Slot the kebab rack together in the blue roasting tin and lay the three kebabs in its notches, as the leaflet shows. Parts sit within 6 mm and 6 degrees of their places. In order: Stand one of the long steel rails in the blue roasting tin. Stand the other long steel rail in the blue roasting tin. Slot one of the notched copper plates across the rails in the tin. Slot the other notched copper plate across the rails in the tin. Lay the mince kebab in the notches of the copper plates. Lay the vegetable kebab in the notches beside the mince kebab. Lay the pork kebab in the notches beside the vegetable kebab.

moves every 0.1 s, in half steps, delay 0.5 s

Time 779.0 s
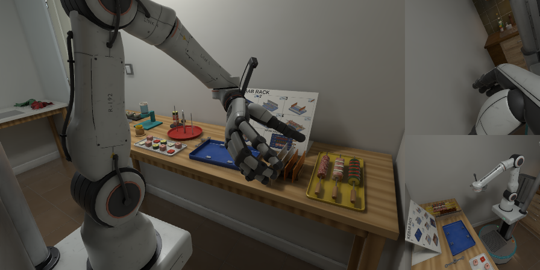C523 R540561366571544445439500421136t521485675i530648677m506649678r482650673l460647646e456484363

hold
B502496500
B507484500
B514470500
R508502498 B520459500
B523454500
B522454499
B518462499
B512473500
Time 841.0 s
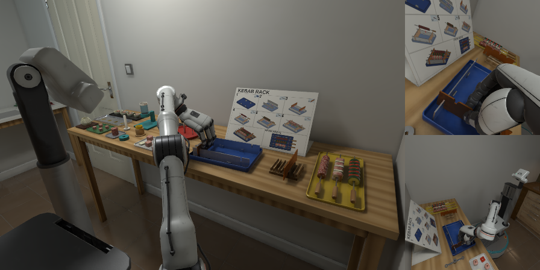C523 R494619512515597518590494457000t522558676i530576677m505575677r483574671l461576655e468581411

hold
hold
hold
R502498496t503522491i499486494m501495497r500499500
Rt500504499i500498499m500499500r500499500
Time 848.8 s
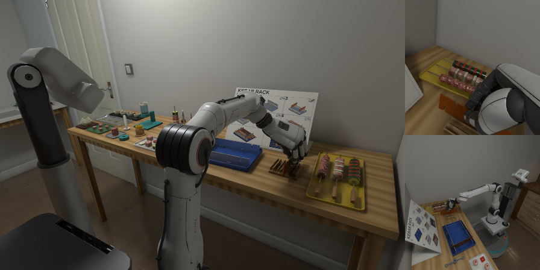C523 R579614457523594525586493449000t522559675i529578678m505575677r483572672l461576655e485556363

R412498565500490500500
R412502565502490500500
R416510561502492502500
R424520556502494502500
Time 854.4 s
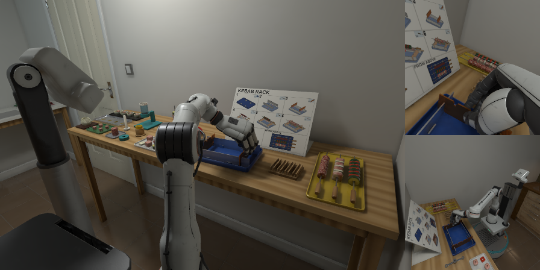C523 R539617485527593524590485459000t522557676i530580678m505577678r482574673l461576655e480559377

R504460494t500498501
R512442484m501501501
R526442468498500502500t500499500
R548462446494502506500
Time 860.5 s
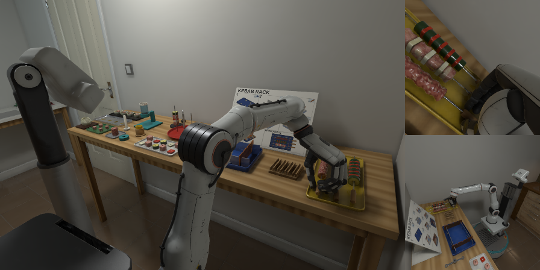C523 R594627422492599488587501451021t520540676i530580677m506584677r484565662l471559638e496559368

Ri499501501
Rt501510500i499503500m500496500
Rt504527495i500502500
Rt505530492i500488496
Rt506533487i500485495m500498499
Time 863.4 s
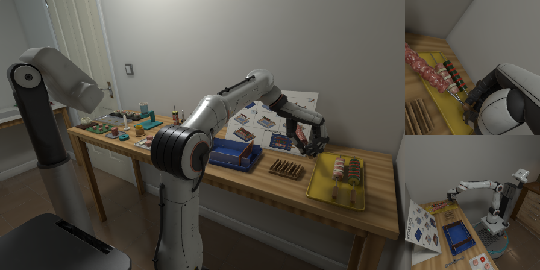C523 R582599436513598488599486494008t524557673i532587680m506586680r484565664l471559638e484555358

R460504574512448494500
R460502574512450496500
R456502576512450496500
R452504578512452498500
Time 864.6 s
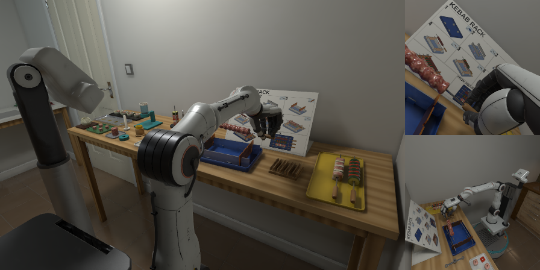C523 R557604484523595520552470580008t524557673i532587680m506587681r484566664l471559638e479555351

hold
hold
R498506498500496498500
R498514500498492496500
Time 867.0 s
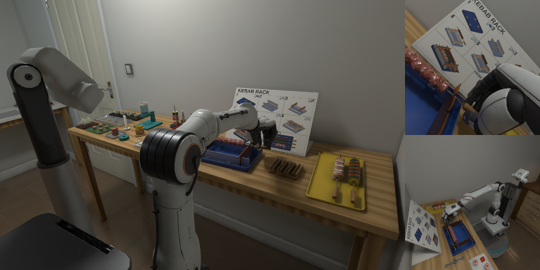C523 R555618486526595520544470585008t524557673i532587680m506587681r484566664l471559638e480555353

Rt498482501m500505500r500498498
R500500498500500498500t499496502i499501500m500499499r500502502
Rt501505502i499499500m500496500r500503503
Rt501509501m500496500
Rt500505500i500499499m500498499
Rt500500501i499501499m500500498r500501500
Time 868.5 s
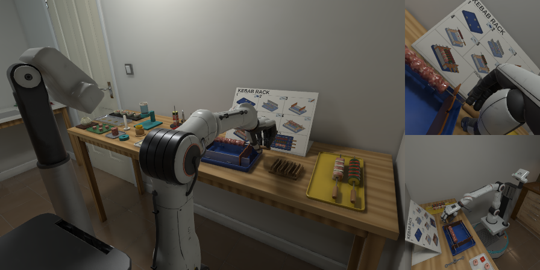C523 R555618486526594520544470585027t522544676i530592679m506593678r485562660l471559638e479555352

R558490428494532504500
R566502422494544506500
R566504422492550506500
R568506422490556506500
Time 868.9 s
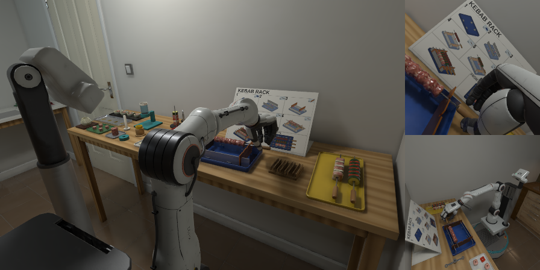C523 R556612485526594520544470585029t522543677i530593678m506593678r485562660l471559638e479555351

R568508424490560508500
R570508422492564510500
R570508422492564510500
R570508422492564510500
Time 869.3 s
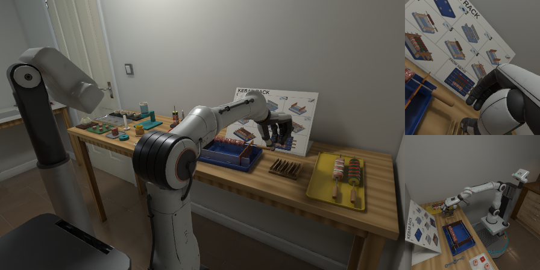C523 R568608470526596511563474574029t522543677i530593678m506593678r485562660l471559638e477554349

R571508420494564512500
R571508418496562510500
R573508416496560510500
R571508414498556510500
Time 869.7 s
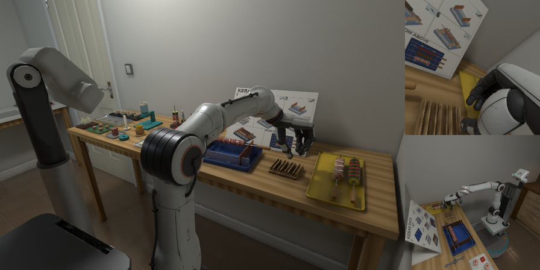C523 R582610452520598496590484540029t522543677i530593678m506593678r485562660l471559638e481555353

R569510416500550508500
R565516420500540506500
R560524426498530504500
R540528448498516502500
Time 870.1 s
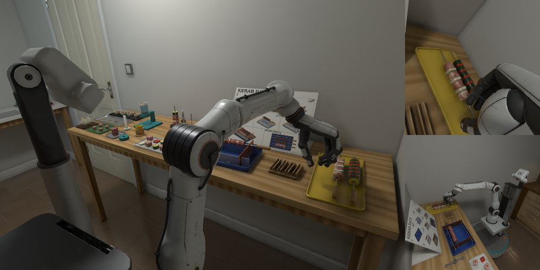C523 R596611434506599488600493494029t522543677i530593678m506593678r485562660l471559638e490557363

R520528472
R506520488
hold
hold
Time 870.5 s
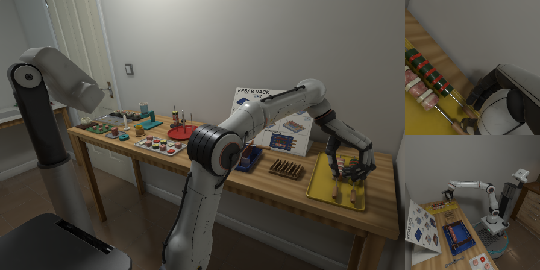C523 R611614416494599489591501458029t522543677i530593678m506593678r485562660l471559638e503561368

hold
Rt499495500i500492501m500491500
Ri500492500
Ri500492500m500491500
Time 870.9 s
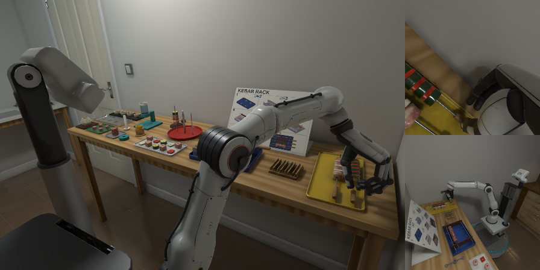C523 R617619409491599489587502451029t522543677i530593678m506593678r485562660l471559638e507562368

Ri500492500
Ri500492500
hold
hold
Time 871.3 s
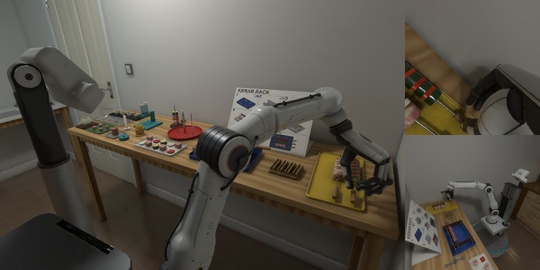C523 R617620409492599489587502452028t521542677i530592678m506591678r485562660l471559638e506562368

hold
hold
R500500498
R498506498
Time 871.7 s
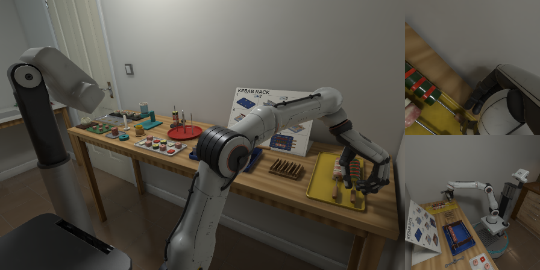C523 R617620409492599489588502452022t521538677i530580679m506582678r485562660l471559638e506562368

R496510500
R496508500
R496508498
R496510498
R498510500
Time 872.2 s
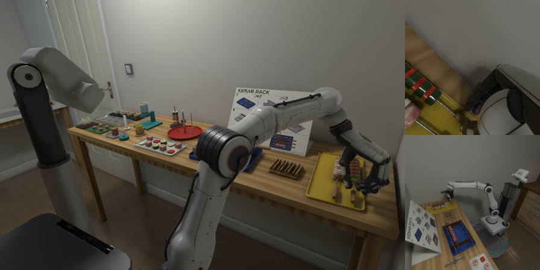C523 R617620409492599489588502452020t521538677i530578678m506582678r485562660l471559638e506562368

R498508500500500498500
R496510500
R494508502
R492506502
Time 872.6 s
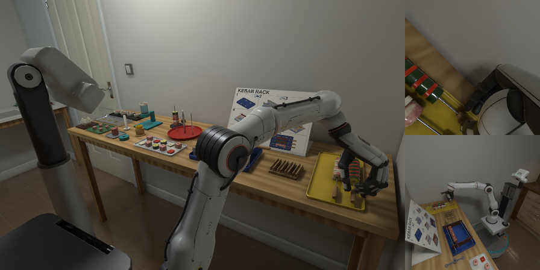C523 R616622409492599489587502452020t521538677i530578678m506582678r485562660l471559638e506562368

R492504502
R492506502
R494508502
R496508502
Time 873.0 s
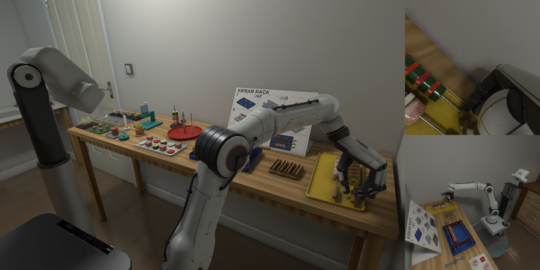C523 R616625409493599489588501452020t521538677i530578678m506582678r485562660l471559638e505561368

R496508500
R496512500i499499500
R498498500
hold
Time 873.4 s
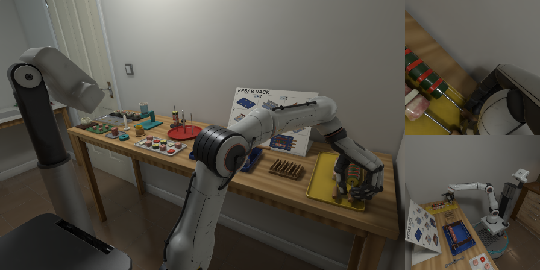C523 R614627410493599489587501452020t521538677i530578678m506582678r485562660l471559638e505561368

hold
Ri501500500
Ri501501500
Ri502501500
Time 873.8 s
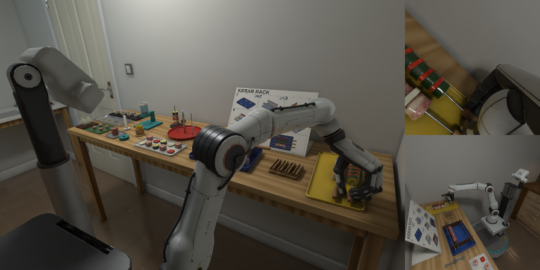C523 R614627410494599489587500452020t521538677i530577678m506582678r485562660l471559638e504561368

Rt501515500i500501500m500492497
Rt504529493i499496497
Rt505531491i499492496
Rt507538485m500494498
Rt507538482m501488495
Rt507538482m501486494
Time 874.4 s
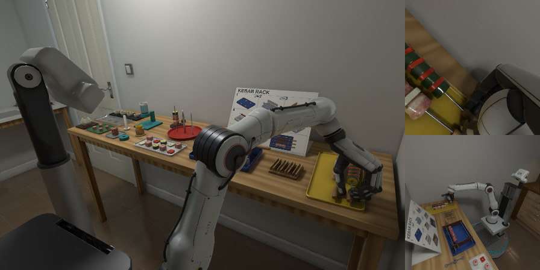C523 R614627410493599489587501452019t521539677i531577678m506582678r485562660l471559638e504561368

Rt506537482m501484492
Rt505535483m501484492
Rr499500501
hold
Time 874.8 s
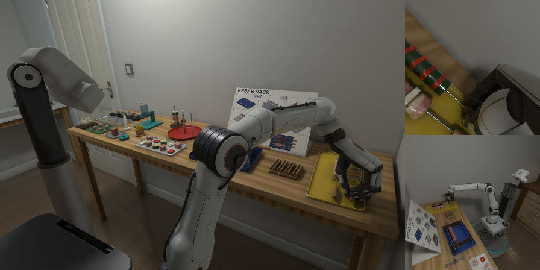C523 R614627410493599489588501452008t522552675i531582678m505581679r485562660l471559638e504561368

hold
R498484498
R498466498500502498500
R496440500500502494500r501501501
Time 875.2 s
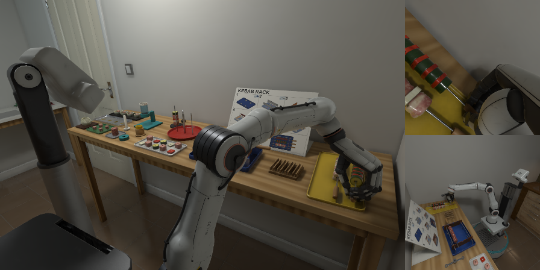C523 R614627410493599488588501452007t523555674i531584679m506583679r485562659l471559638e504561368

R492422504498500492500r500503502
R480410510498498490500i498482494r500506504
R464412516498494490500t502532485r500509505
R442430526498480492500r500511507
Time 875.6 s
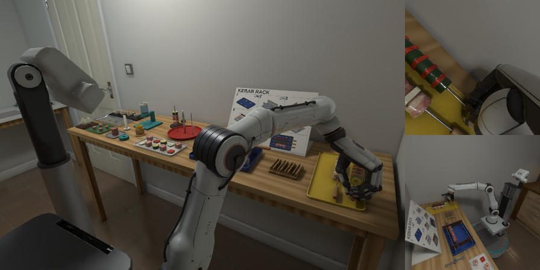C523 R614625410493599488588501452007t523555674i531584679m506583679r484561659l471559638e504561368

R424458536498464494500r499512508
R424482540500456494500
R432492538502452492500
R446500536502452492500r500498499
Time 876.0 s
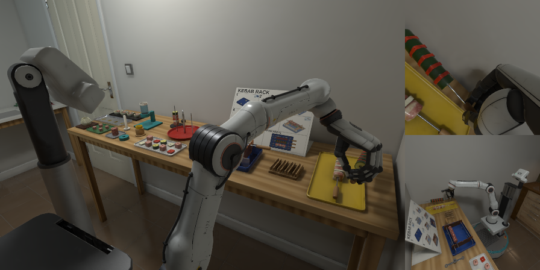C523 R611609412498599486588495452007t525556673i531587680m506583679r485560658l471559638e502560368

R452500538504452494500r500497499
R458498538506452494500t503533484r500496498
R460498542506450494500r500499501
R462498546506452494500r499502503
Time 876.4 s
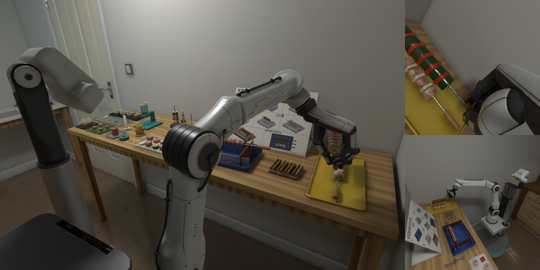C523 R597601420508599485597489478007t524557673i531586680m506584680r485564661l471559638e489556360

R464498550506452494500r498505505
R462498556508452494500
R462498560510452496500
R456498566510450496500
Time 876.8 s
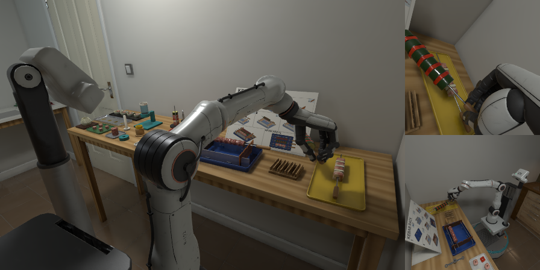C523 R587601429518598490597484516007t524557673i531587680m506583679r485559658l471559638e478554349

R454498570508452496500
R448498574508454498500
R444498576510456500500
R436498578510460500500
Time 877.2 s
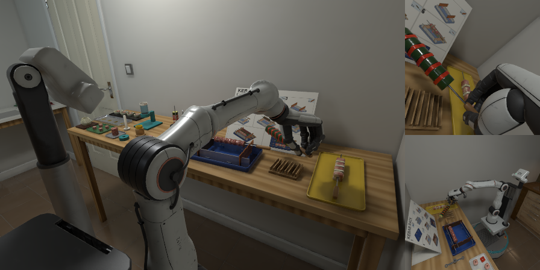C523 R579601441525597499584479549007t524557673i531587680m506583679r484559659l471559638e472555343

R434500574510466500500
R434508566508474502500
R436516556506482502500
R454526536506490502500
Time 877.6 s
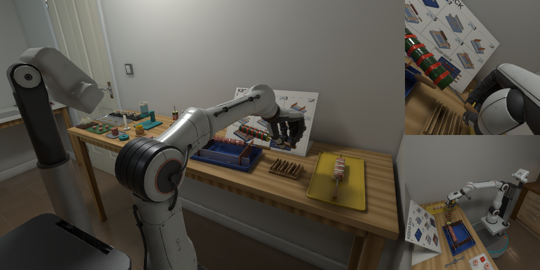C523 R569601457526596511561475575007t524557673i531587680m506583679r484559659l471559638e472555341

R476530516
R492522504
hold
hold
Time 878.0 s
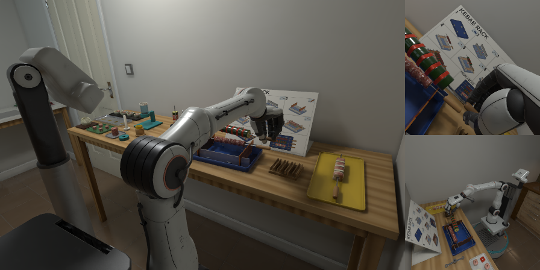C523 R556602472524595520542472586007t524557673i531587680m506583679r484560659l471559638e474555343

hold
R500508498500496500500
R498518496498494498500
R498524496496492498500
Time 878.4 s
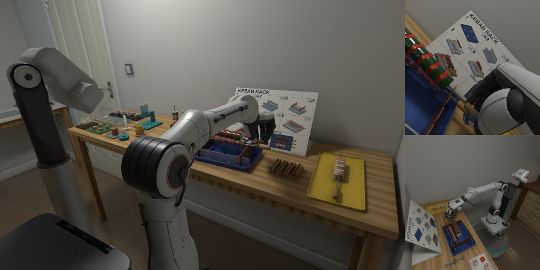C523 R549607477523595522539470587007t524557673i531587680m506583679r484560659l471559638e474555343

R498520498496492498500
R498512498
hold
R500496498502500500500
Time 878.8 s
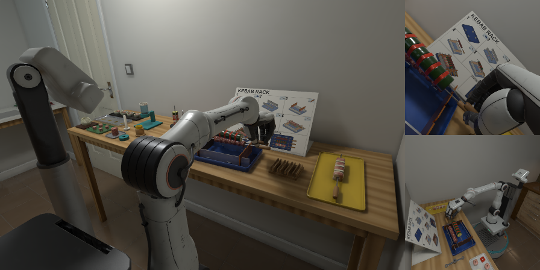C523 R549609477523595522537470588007t524557673i531587680m506583679r484560659l471559638e474555343

R500498498
hold
hold
R498508498500500500500
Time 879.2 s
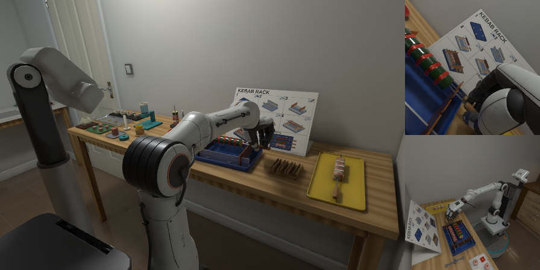C523 R549613477524595521533472590007t524557673i531587680m506583679r484560659l471559638e474555344

R498516498500500498500
R500518500
R500514500
R500514498
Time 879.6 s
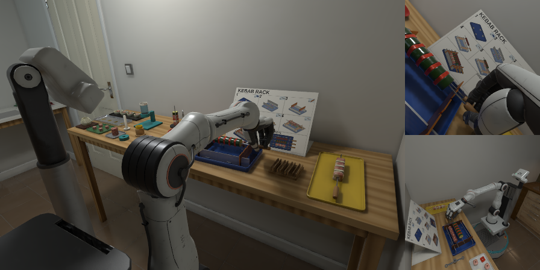C523 R549613477525595521532471590007t524557673i531587680m506583679r484560659l471559638e474555343

R500510498
hold
R498500498
hold
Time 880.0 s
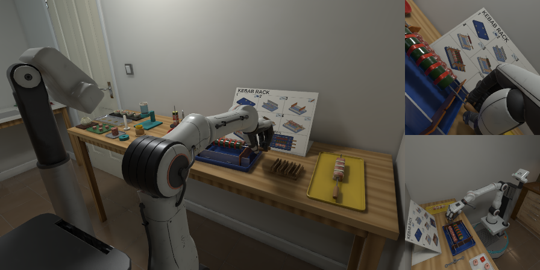C523 R549616477527594520532471590007t524557673i531587680m506583679r484560659l471559638e474555343

hold
R500498500500500500500t500504497i500505500m500502500r501500497
Rt499488500i500508500m500504500r500501497
Rt498484500i500508500m500504500r500501497
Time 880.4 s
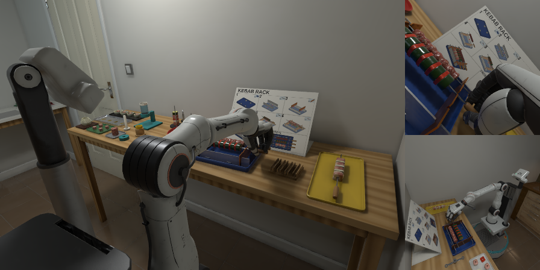C523 R549619477526594520532471590007t524557673i531587680m506583679r484560659l471559638e474555344

R500498498t498481501r500500499
R500500498500500500500t499495502i500499500m500500499
R500500498t500502503i499498499r500499501
Rr500499501
hold
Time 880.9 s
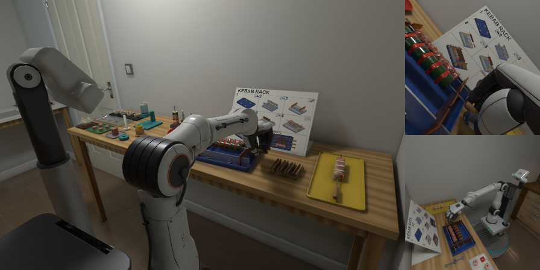C523 R549619477527594520532472590012t523555672i531591680m506586680r485560657l471559638e474555344

Ri500500499
Rm500501499
hold
hold
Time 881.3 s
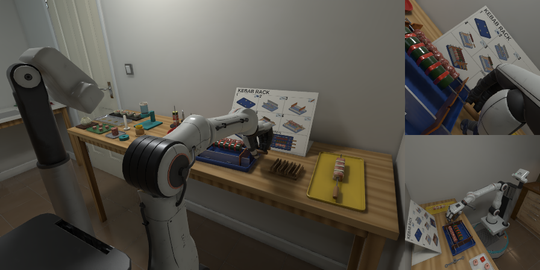C523 R549619477527594520532472590029t522540674i531594680m506588679r485560656l471559638e474555344

hold
hold
hold
R502498498
